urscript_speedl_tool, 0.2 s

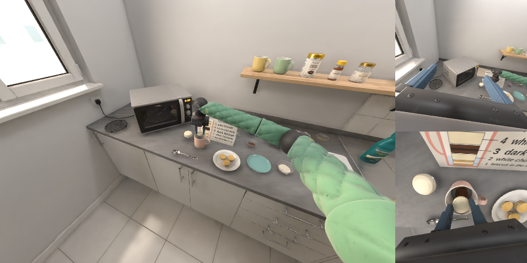R 19 569 710, 0 100 0, 99 0 -15, 39. L -567 5 353, 28 20 94, 95 12 -30, 110. Base. Head -1 38. Camera 1592, 0 62 78, 100 0 0

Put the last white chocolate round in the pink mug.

speedl(in_tool([-0.001, 0.001, 0.084, 0.00, 0.00, 0.00]), a=5) # right
rq_move(171) # right
speedl(in_tool([0.000, 0.000, 0.000, 0.00, 0.00, 0.00]), a=5) # left
rq_move(0) # left
set_base([0.000, 0.000, 0.00])
set_head([0.00, 0.00])
